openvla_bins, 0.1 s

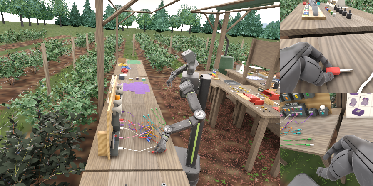R 386 -89 2333, 14 88 -45, -99 14 -2, 11, tips 12 22 105, 13 56 105, 5 37 62, -8 33 56, -17 33 50. L 117 461 1423, -69 71 13, -19 -35 92, 1, tips 11 -29 104, 16 -48 105, 5 -36 54, -8 -33 49, -18 -34 44. Base. Camera 1739, 5 -93 -35

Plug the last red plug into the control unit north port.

128 128 128 128 128 128 36 128 128 128 128 128 128 128 128 128 128 128 128 128 128 128 128 122 125 130 130 129 1 128 128 128 128 128 128 128 128 128 128 128 128 128 128 128 128 128 128
